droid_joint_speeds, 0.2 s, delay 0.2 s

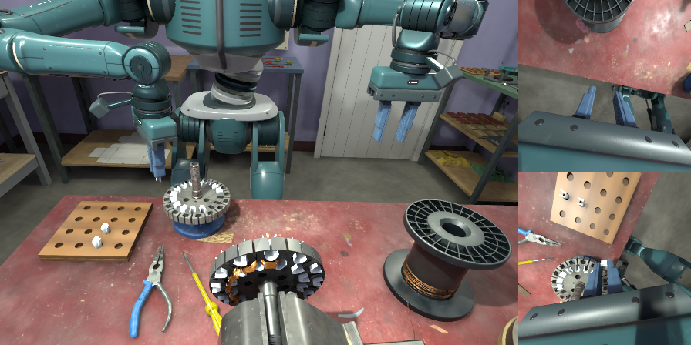R joints 74 37 -90 123 -106 93 141, 336 -115 113, 0 -7 -100, -81 -58 5, 11. L joints 75 83 -73 128 -90 94 -136, 332 340 206, -1 1 -100, 0 -100 -1, 33. Torso joints 391. Base. Camera 844 77 432, -85 3 -53, 0 100 4

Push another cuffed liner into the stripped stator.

[0.13, -0.86, -0.15, -0.51, -0.03, 0.06, -1.00, 0.94, 0.00, 0.00, 0.00, 0.00, 0.00, 0.00, 0.00, 0.70, 0.000, 0.000, 0.000, 0.00]
